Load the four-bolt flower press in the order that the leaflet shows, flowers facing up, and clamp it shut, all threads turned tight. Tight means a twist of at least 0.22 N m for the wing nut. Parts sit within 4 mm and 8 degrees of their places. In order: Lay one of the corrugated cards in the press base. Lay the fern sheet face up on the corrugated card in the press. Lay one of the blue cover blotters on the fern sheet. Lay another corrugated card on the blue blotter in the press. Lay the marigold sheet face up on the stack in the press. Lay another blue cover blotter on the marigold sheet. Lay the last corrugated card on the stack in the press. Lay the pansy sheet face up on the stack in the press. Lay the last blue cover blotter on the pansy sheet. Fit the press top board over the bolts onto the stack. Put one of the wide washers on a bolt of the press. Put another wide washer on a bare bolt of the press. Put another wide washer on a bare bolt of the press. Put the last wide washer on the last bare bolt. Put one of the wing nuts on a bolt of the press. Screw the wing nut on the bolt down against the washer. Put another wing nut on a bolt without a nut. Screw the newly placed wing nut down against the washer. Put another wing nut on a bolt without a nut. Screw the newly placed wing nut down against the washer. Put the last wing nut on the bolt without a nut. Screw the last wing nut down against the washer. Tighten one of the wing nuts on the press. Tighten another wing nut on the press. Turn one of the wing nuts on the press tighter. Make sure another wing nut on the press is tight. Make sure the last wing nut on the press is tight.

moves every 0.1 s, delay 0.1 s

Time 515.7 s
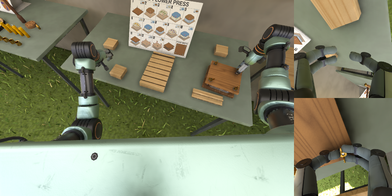C563 R635640364500600500572500569003t500487628i512504629m488509630e607592290 L437633377499582558420534450024t500522629i512480631m488480630e441621273

R499504498500519500500
R499504498500508500500
hold
hold
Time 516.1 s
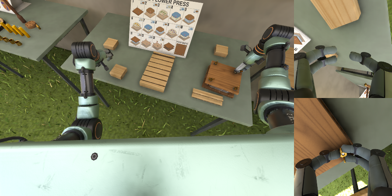C563 R635641364500600500587500550003t500487628i512504629m488509630e607592290 L437633377499582558420534450024t500522629i512480631m488480630e441621273

R499504498500524500500
R499504498500544500500
R500504498500533500500
R499504498500513500500
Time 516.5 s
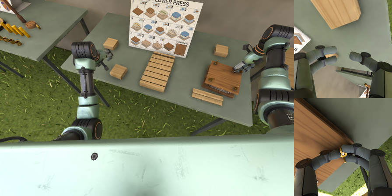C563 R635641364500600500598500520003t500487628i512504629m488510630e607592290 L437633377499582558420534450024t500522629i512480631m488480630e441621273

hold
Ri500492496m500484491
R500504499500504500500
R499504498500524500500
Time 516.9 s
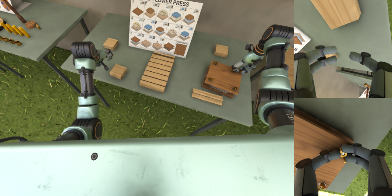C563 R635641364500600500600500509003t500487628i512504629m488510630e607592290 L437633377499582558420534450024t500522629i512480631m488480630e441621273

R499504498500542500500
R499504498500531500500
R499504498500512500500
hold
